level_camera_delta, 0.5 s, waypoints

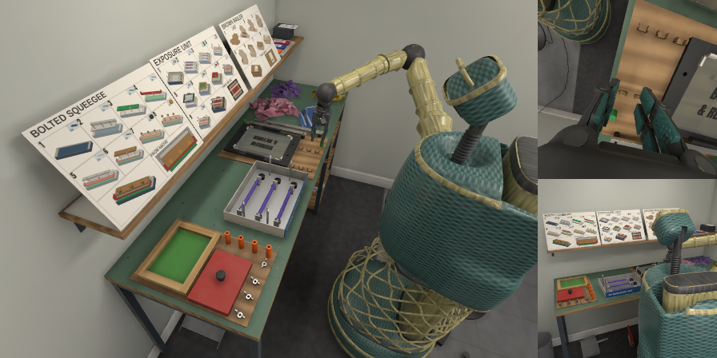R 260 805 1193, -1 100 -1, -94 0 35, 36. Camera 937, 1 68 74, 100 -2 0

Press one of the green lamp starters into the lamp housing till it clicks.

R544537591501500499500
